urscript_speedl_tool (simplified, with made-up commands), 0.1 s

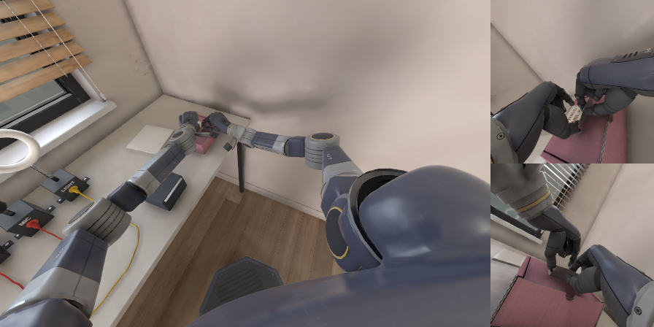R -189 522 603, -75 57 35, -44 -81 38, 0, tips 17 43 123, 18 53 125, 7 45 63, -10 43 56, -22 42 51. L -222 514 602, -8 82 57, 11 58 -81, 21, tips 15 -23 124, 15 -73 125, 6 -44 74, -10 -40 66, -22 -39 60. Base. Camera 606, 0 80 60, 100 0 0

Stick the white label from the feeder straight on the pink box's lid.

right: speedl(in_tool([0.004, 0.004, 0.002, 0.00, 0.00, 0.00]), a=5)
right: rq_move(255)
right: set_thumb([-0.020, -0.062, 0.020])
right: set_index([-0.010, 0.069, 0.040])
right: set_middle([0.000, 0.000, 0.000])
right: set_ring([0.000, 0.000, 0.000])
right: set_little([0.000, 0.000, 0.000])
left: speedl(in_tool([0.002, 0.027, 0.023, 0.00, 0.00, 0.00]), a=5)
left: rq_move(194)
left: set_thumb([0.000, 0.000, 0.000])
left: set_index([0.000, 0.000, 0.000])
left: set_middle([0.000, 0.000, 0.000])
left: set_ring([0.000, 0.000, 0.000])
left: set_little([0.000, 0.000, 0.000])
set_base([0.000, 0.000, 0.00])
